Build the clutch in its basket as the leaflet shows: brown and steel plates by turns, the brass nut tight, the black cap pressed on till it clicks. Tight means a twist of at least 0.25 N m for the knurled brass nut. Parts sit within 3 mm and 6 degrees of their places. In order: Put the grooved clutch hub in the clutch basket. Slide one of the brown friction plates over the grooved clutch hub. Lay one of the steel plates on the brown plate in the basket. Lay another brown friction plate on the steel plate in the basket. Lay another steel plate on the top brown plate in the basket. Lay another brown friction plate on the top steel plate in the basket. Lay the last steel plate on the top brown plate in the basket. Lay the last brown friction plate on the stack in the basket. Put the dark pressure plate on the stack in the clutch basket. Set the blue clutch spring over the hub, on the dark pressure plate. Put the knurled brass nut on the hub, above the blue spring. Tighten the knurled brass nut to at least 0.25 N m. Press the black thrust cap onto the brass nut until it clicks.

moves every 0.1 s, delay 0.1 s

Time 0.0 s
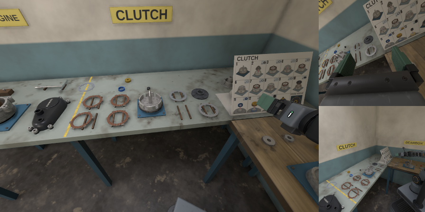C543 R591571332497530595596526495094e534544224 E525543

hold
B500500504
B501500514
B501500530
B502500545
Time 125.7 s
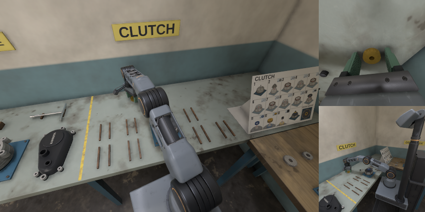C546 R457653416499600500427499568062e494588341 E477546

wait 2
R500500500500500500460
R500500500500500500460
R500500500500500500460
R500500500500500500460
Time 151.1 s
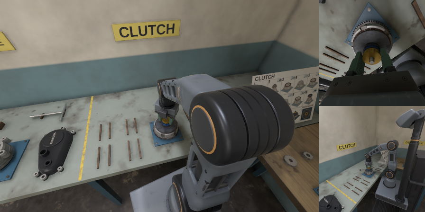C546 R508630354501600501580500440043e525539280 E477546

R500500500501556501500
R500500500501556501500
R500500500501556501500
R501500500501556501500
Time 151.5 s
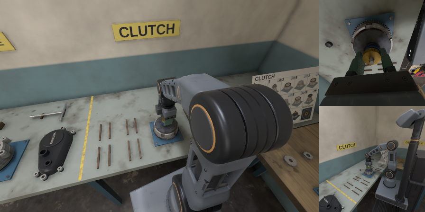C546 R508630354500600500509500400043e525539281 E477546

R501500500502556501500
R501500500501557501500
R501500500501557500500
R500500499501556500500
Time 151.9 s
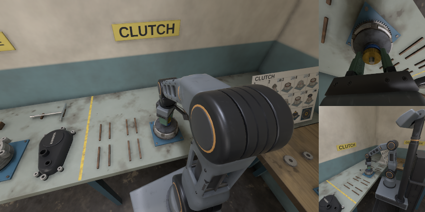C546 R508630354499600501433500426043e525539281 E477546

R500500499501556500500
R500500499500556501500
R500500499500556501500
R500500499500556501500
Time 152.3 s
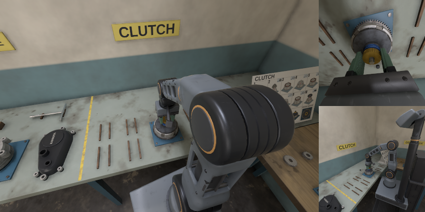C546 R508630354500600502400500500043e525539280 E477546

R500500499500556501500
R500500499501556501500
R500500499501556501500
R500500499501556502500
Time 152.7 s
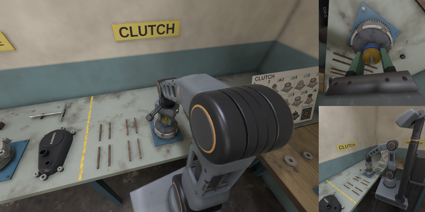C546 R508630354501600501432500573043e525539281 E477546

R500500500501556502500
R500500500502556501500
R500500500502556501500
R499500500502556501500
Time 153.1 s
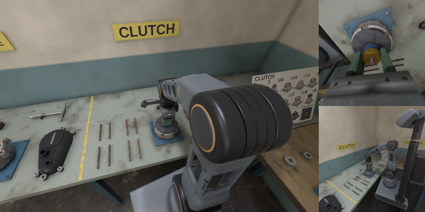C546 R508630354500600501507499600043e525539281 E477546

R499500500501556500500
R500500500501556500500
R500500500501552500512
R500500500501533500500
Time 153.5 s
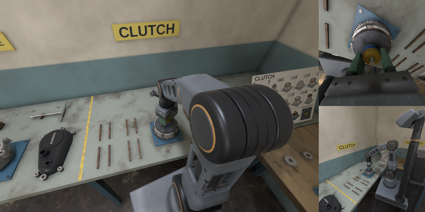C546 R508630354500600501578499562043e525539281 E477546

hold
hold
R500499500500500500500
hold
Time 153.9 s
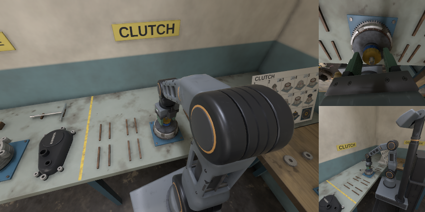C546 R508630354500600501589499546055e525539280 E477546

R500500500500496500500
R500500500500477499500
R500500500500456499500
R500500500500446500500
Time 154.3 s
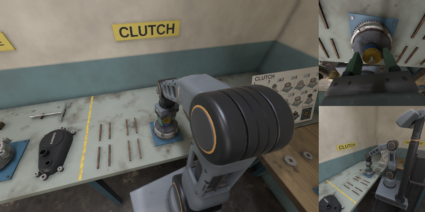C546 R508630354501600501576499565055e525539280 E477546

R500500500500445500500
R500500500500444499500
R500500500500444499500
R500500500499444499500
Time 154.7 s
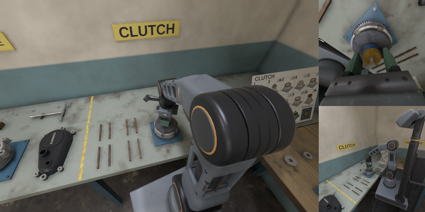C546 R508630354500600502505498600055e525539280 E477546

R500500500499444499500
R500500501500444499500
R500500500500444500500
R500500500500444499500
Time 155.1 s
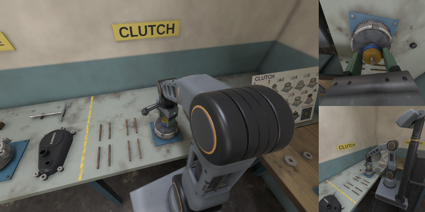C546 R508630354500600502430499571055e525539280 E477546

R500500500500444499500
R500500500499444499500
R500500500499444499500
R500500500500444499500
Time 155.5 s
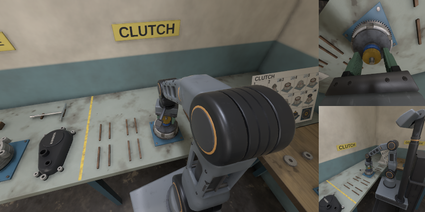C546 R508630354500600501400500496055e525539280 E477546

R500500500500444500500
R500500500500444499500
R500500500500444499500
R500500500499444499500
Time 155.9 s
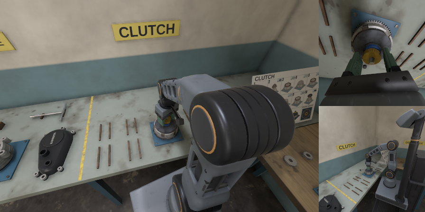C546 R508630354500600502435501424055e525539280 E477546

R500500500499444499500
R500500500500444499500
R500500500500444500500
R500500500500444500500
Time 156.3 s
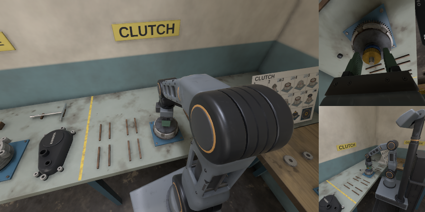C546 R508630354500600501512501401055e525539280 E477546

R500500500500444499500
R500500500500444499500
R500500500500444499460
R501500500500444499460
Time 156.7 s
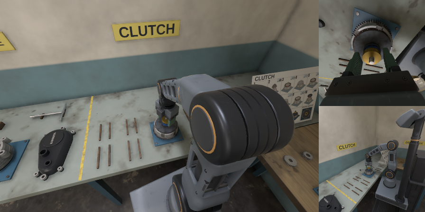C546 R508630354500600501581501442055e525539280 E477546

R500500500500447499460
R500500500500466500460
R500500500500488500490
R500500500500499500490
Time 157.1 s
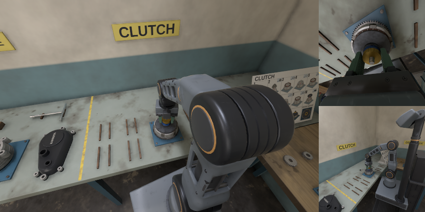C546 R508630354500600502600500499043e525539280 E477546

R500500500500500500490
hold
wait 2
R500500500500523500500
R500500500500546501500
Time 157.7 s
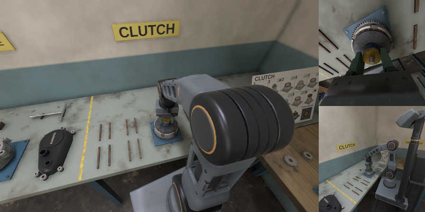C546 R508630354500600502600500495043e525539280 E477546

R500500500500556501500
R500500500500556501500
R500500500500556502500
R500500500501556502500
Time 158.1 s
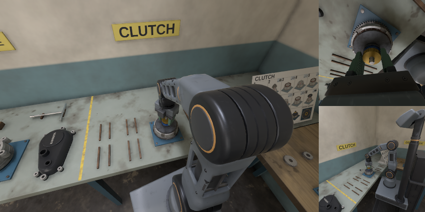C546 R508630354501600501566500425043e525539281 E477546

R500500500501556501500
R500500500501556501500
R500500500501557501500
R500500500502557501500
